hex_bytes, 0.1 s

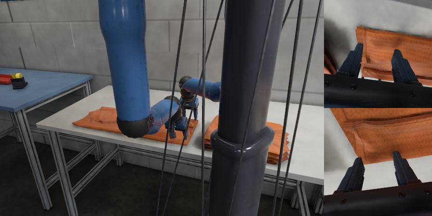R 137 558 1160, 12 95 29, -93 0 37, 55. L 65 558 963, 18 88 44, -93 0 37, 54. Base. Camera 599, -1 40 92, 100 3 0

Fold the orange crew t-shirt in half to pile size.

81A7FB83B8008008006A58277F282C8008008006BD800800800
